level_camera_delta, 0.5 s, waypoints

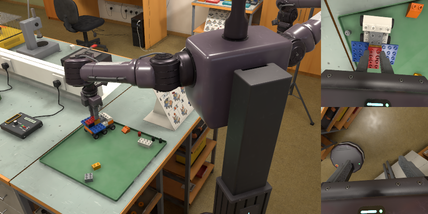R 561 668 1367, 0 100 0, 95 0 32, 110. L -341 864 1185, -1 100 0, 69 1 -73, 24. Base. Camera 970, -2 57 82, 100 3 0

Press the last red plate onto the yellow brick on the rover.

R501500500 L500514498500500500476 B500500500
